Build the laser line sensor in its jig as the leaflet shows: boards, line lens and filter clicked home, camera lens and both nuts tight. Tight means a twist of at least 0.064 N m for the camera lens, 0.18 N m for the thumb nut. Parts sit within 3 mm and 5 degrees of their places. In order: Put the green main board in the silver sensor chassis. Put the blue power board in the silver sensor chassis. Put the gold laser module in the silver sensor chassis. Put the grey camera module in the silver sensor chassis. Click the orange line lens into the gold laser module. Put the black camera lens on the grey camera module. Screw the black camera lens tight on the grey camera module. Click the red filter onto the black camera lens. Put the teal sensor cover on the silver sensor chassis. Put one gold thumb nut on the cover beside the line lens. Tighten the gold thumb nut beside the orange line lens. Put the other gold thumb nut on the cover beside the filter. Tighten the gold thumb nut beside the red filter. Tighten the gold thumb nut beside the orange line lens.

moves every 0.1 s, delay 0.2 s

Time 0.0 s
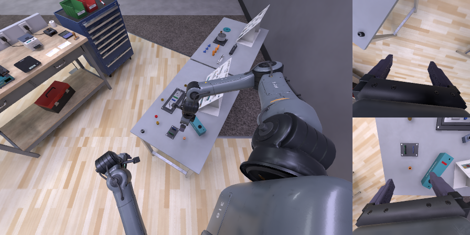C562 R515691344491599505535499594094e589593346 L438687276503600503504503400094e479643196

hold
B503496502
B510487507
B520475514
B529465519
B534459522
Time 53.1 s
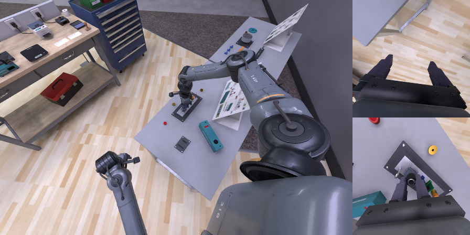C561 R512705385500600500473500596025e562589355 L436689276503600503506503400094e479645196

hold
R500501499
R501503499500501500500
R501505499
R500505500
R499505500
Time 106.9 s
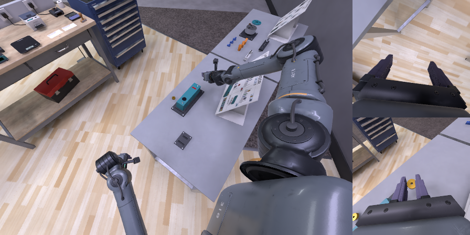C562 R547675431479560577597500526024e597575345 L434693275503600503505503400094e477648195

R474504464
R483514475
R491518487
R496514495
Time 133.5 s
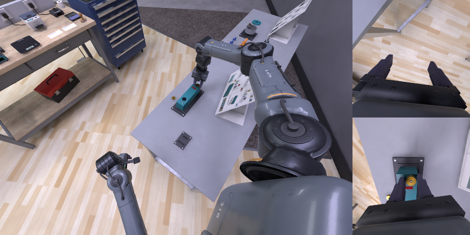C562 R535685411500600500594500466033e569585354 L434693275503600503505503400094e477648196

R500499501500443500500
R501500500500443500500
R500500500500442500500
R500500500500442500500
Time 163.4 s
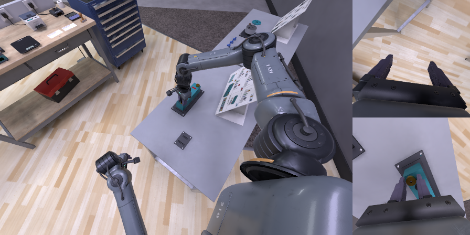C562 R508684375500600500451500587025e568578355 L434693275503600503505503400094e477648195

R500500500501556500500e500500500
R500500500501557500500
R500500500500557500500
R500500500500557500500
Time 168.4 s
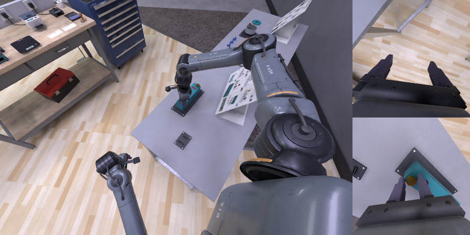C562 R508685375500600501464499593034e568578355 L434693275503600503505503400094e477648196

R500500500500535500500
R500500500500553500500
R501501500500557500500
R500500500500557500500
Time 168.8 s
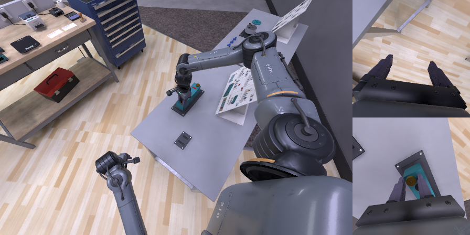C562 R508684375500600500451499587034e568577355 L434692275503600503505503400094e477648195

R500501500500556500500
R500501500500557500500
R500501500500557500500e499501500
R500501500500557500500
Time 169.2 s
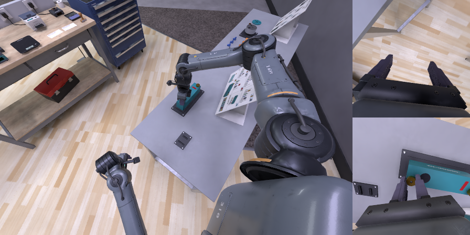C562 R508684375500600500535500593024e569579355 L434692275503600503505503400094e477648195

R500501500500557500500
R500501500500557500500
R500501499500556500500
R500501499500557500500
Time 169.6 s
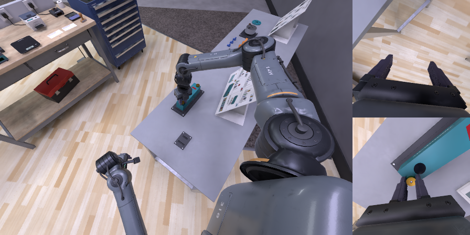C562 R508685375500600500595500532024e569581355 L434693275503600503505503400094e477648195

R500501499500557499500e499500500
R500501499500557499500
R500501499500557500500
R499501499500557500500
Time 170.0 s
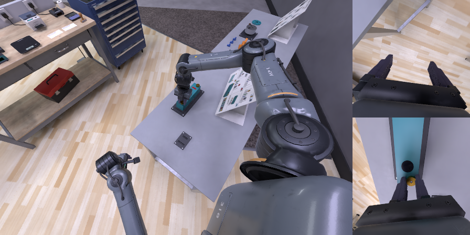C562 R508684375500600500586500448024e569582354 L434693275503600503505503400094e477648195

R499500500500557500500
R500500500500556500500
R499501500500556500500
R499501500500557500500e502500499
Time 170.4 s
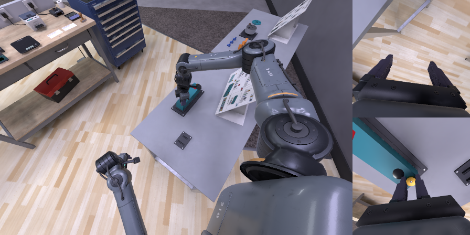C562 R508684375500600500515500401024e570583354 L434693275503600503505503400094e477648195

R499501500500557501510
R500501500500557500500
R500500500500553500500
R500500500500532500500
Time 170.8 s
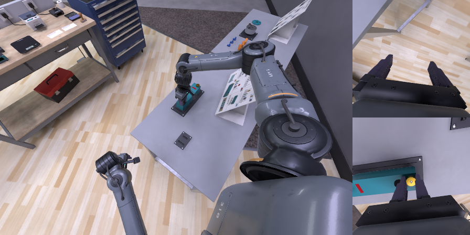C562 R508685375500600500434500425024e570584354 L434693275503600503505503400094e477648195

R500500500500511500500
hold
hold
hold
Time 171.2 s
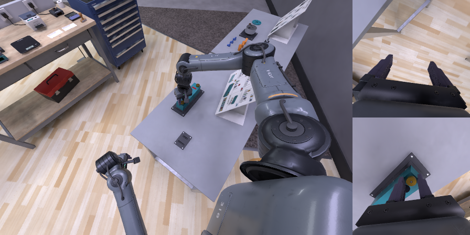C562 R508685375500600500406500466034e570585354 L434693275503600503505503400094e477648196

hold
R500500500500476500500
R500500500500451500500
R499500500500444500500e498495501
R500500500500444500500
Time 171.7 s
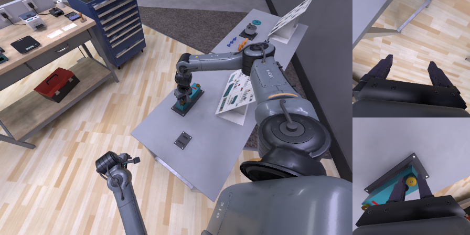C562 R508685375500600500417500444034e570585354 L434693275503600503505503400094e477648196

R500500500500443500500
R501501500500443500500
R500500500500443500500
R500500500500443500500
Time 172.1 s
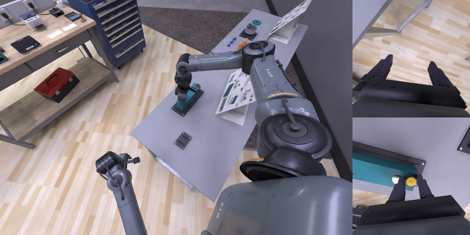C562 R508685375500600500490500401034e570584354 L434693275503600503505503400094e477648195

R499500500500443500500e498495501
R500500500500443500500
R500499500500443500500
R500500500500443500500
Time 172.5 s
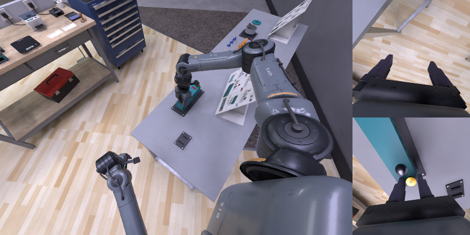C562 R508685375500600500570500428034e569582354 L434693275503600503505503400094e477648195

R500500500500443500500
R500500500500444500500
R500500500500444500500e498496501
R500500501500443500500
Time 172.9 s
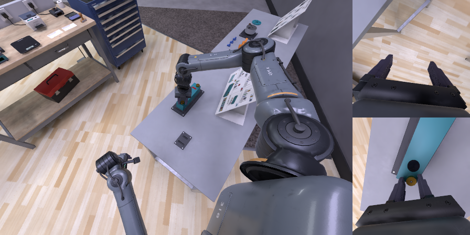C562 R508685375500600500600500508034e569581355 L434693275503600503505503400094e477648196

R500500501500443500500
R501500500500443500500
R500500500500443500500e498495501
R499500500500443500500
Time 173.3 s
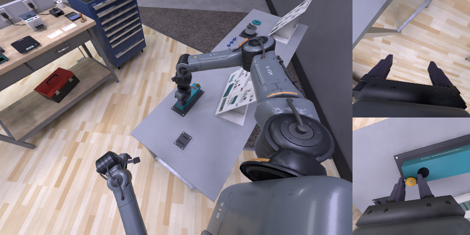C562 R508685375500600501558499581034e569580355 L434693275503600503505503400094e477648195

R499500500500444500500
R501500499500444500500
R500500500500443500500
R500500501500451500482
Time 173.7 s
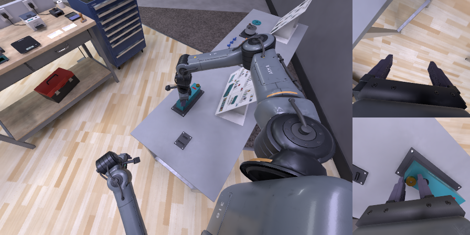C562 R508685375500600501475499597034e568579355 L434693275503600503505503400094e477648195

R500500500500492500500
R500500500500535500500
R500500500500553500500e500500500
R500500500500557500500
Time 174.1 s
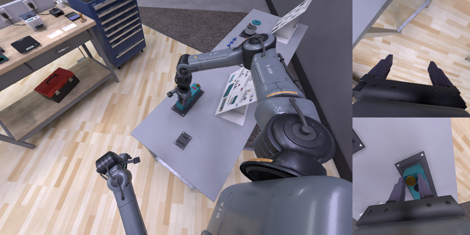C562 R508685375499600501443499582034e568578355 L434693275503600503505503400094e477648195

R499500500500557500500
R500500500500557500500
R500500500500557500500
R500500500500556500490
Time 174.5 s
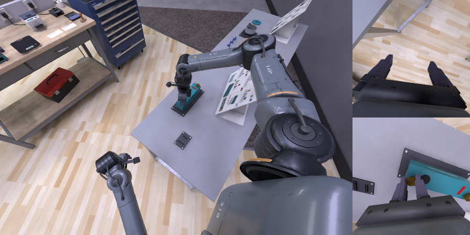C562 R508685375500600501526499597024e568579355 L434693275503600503505503400094e477648196

R500500500500556500500e500499500
R500500500500557500500
R500500500500557500500
R500500500500557500500
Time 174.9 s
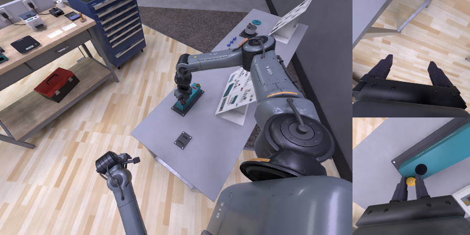C562 R508685375500600500590500543024e569580355 L434693275503600503505503400094e477648196

R500500500500557500500
R500500500500557500500
R500500500500556500500
R500500500500556500500
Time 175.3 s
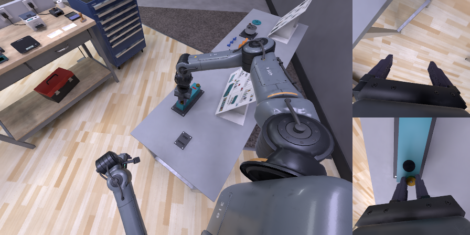C562 R508685375500600500591500458024e569581355 L434693275503600503505503400094e477648196

R500500500500557500500e500500500
R500500500500557500500
R500500500500557500500
R500500500500557500500
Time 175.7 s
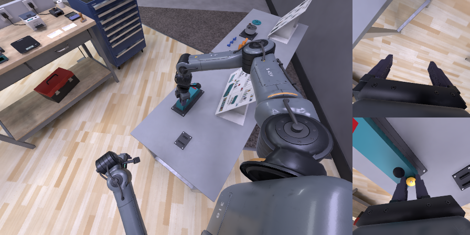C562 R508685375500600500527500404024e570583354 L434693275503600503505503400094e477648196

R500500500500557500500
R500500500500557500510
R500500500500557500500
R500500500500553500500e500500500
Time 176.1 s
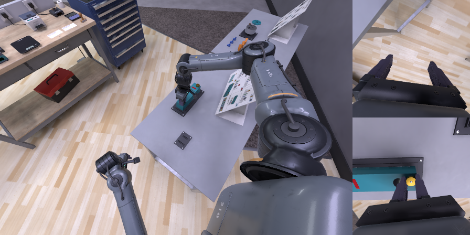C562 R508685375500600500443500418024e570584354 L434693275503600503505503400094e477648195

R500500500500533500500
hold
hold
R500500500500500500500
